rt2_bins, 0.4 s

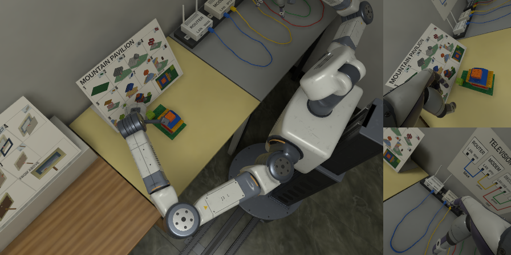R 401 -400 255, 0 0 -100, 100 0 0, 96, tips 15 -12 123, 21 106 124, 4 106 125, -13 107 122, -28 104 102. L 558 293 186, 0 0 -100, -65 76 1, 25, tips 15 -19 124, 15 -74 126, 6 -43 74, -10 -40 66, -21 -39 59. Base. Camera 148 585 1252, 21 -32 -92, -83 -56 0

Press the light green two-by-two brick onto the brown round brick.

0 128 128 128 128 128 128 0 128 128 128 128 128 128 128 128 128 128 128 128 128 128 128 112 156 142 128 127 197 187 128 128 128 128 128 128 128 128 128 128 128 128 128 128 128 128 128 128
